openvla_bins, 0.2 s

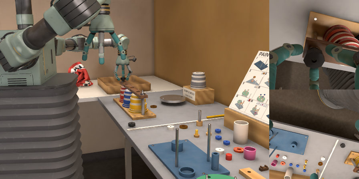R -112 -113 1024, 2 98 21, -4 -21 98, 142, tips 0 -82 147, 71 41 147, -71 41 147. L -75 -75 1876, 2 98 21, 87 9 -49, 44, tips 0 30 146, 26 -15 147, -26 -15 146. Base. Camera 473, -2 -98 -21

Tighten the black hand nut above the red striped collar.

128 128 128 128 128 128 255 128 128 128 128 128 128 128 128 128 128 128 128 126 47 111 81 128 128 128 128 128 128 128 128 128 128 128 128
